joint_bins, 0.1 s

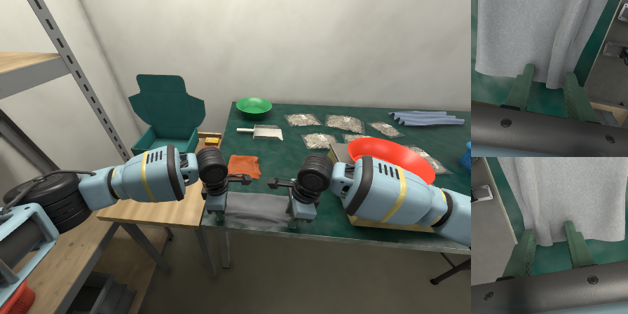R joints 102 36 -86 101 76 -83 -25, 501 -143 15, 0 6 -100, 100 0 0, 36. L joints 100 25 -83 95 72 -86 -21, 506 75 15, 1 -8 -100, -100 -1 -1, 36. Torso joints 359. Base. Head 5 42. Camera 213 7 517, 74 6 -67, 9 -100 0

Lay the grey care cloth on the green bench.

128 128 128 128 128 128 127 95 128 128 128 126 129 128 127 95 128 128 128 128 128 128
